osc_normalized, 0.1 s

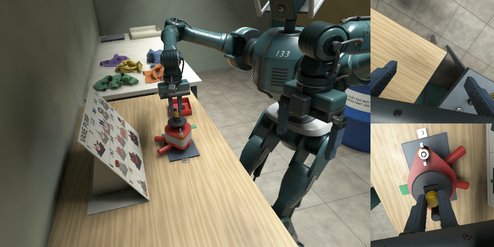R 448 -139 155, 0 -1 -100, 96 -29 0, 19. L 406 389 290, 0 0 -100, 0 100 0, 110. Base. Camera 850 689 624, -41 -77 -49, -86 50 -8

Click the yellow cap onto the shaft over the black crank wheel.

[0.000, 0.000, -0.016, 0.000, 0.000, 0.000, 0.82, 0.000, 0.000, 0.000, 0.000, 0.000, 0.000, -1.00, 0.000, 0.000, 0.000]
